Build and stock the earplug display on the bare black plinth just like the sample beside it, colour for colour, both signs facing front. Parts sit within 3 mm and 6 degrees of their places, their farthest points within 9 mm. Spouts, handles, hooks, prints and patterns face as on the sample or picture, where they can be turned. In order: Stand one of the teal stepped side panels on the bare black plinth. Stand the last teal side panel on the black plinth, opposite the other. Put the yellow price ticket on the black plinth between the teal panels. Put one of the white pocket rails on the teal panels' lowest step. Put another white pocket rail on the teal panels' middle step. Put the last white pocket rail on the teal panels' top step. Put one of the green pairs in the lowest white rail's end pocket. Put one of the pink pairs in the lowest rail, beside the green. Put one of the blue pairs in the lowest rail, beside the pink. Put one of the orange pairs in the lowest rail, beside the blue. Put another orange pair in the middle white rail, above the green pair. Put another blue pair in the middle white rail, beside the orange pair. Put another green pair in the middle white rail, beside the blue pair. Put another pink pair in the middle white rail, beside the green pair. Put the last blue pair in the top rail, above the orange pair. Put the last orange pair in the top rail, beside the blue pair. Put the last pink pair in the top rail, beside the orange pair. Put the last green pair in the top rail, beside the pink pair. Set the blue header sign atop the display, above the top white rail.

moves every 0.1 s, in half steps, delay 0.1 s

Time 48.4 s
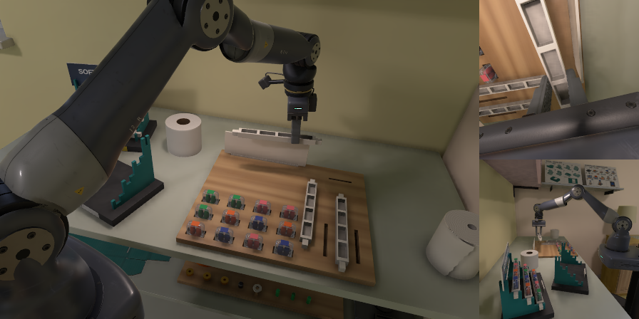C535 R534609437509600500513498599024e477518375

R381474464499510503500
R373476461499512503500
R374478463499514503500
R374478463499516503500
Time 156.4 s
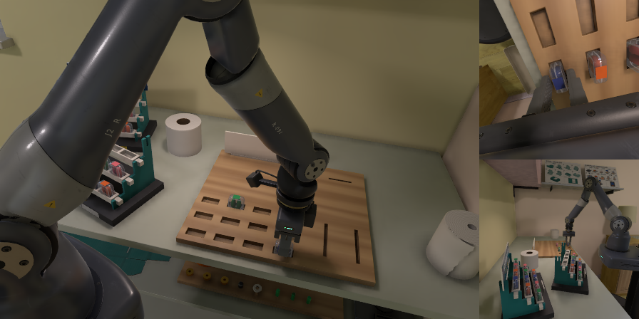C535 R528637368500600501523499597025e487508347

hold
R497498499500500500497
R497498499
R500500500500500500497
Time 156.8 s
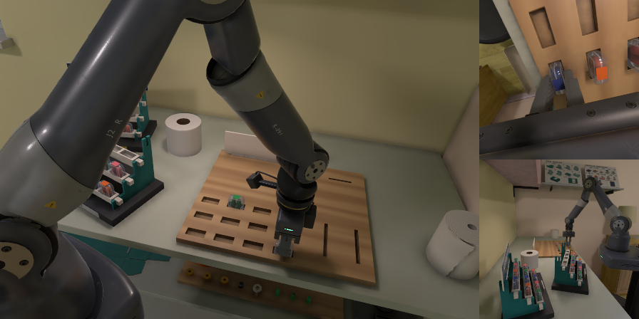C535 R527637368500600501523499597019e487508348

R500500500
R500498500500500500497
R499486498
R499468498
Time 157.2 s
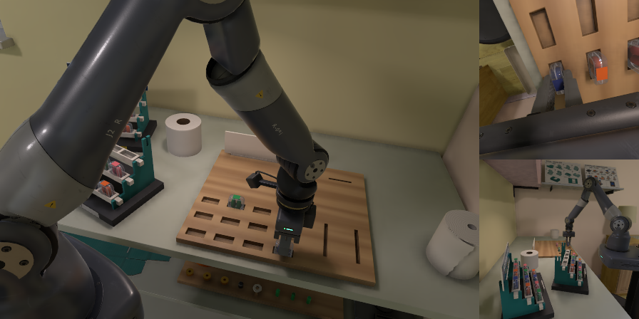C535 R528637369500600500523500597015e486508347

R498446501500500500496
R491430505500500500509
R468430517500502500500
R440440532
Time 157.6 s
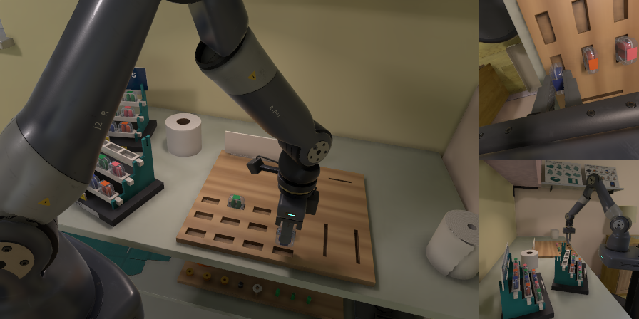C535 R526624369500600501523499597015e477500344

R415452545500504500500
R401460553500506500500
R392462557501508502500
R396464555501508502500
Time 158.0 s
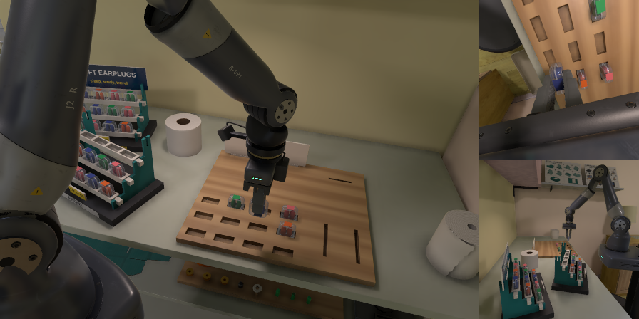C535 R507614380501600500527499596016e461492345

R393464559501508502500
R395464558501508502500
R395464558501510502500
R396464555501510502500
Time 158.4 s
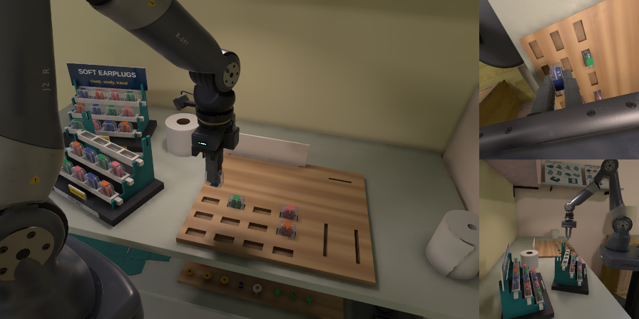C535 R484606392501600501533499594016e447488343

R392464557501510502500
R393464559501510502500
R394464561501510502500
R394466561501510502500
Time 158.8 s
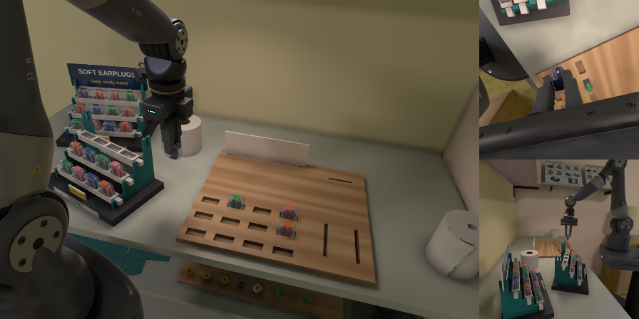C535 R460598405501600501540499592016e438487343

R393472559501510502500
R390482561501510502500
R391496563501508502500
R392508562499508503500
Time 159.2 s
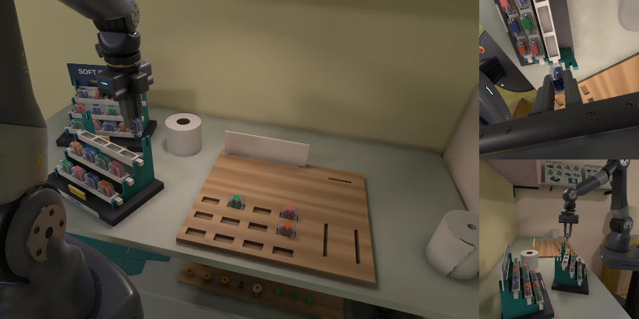C535 R436593418501600501547499588016e432489349

R391518560501508502500
R393528559501506502500
R411536550501504502500
R430544539501504502500
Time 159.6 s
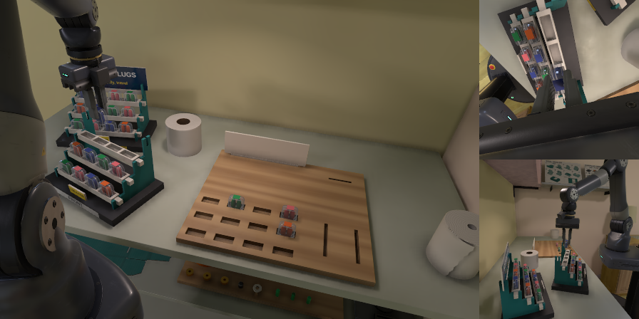C535 R413598431500600500551500586016e424495362

R458544523
R484538508
R498522501
hold
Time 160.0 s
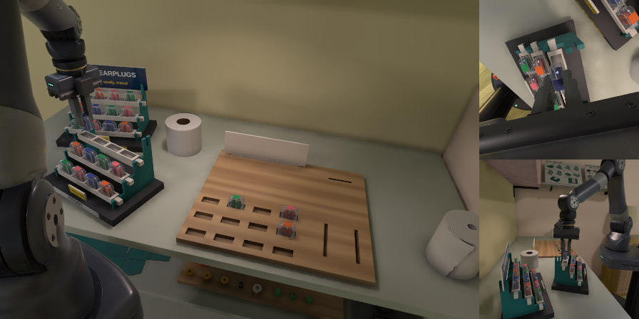C535 R405606435499600501552500585016e421499369

hold
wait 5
R502502499
R500506500
R500510500
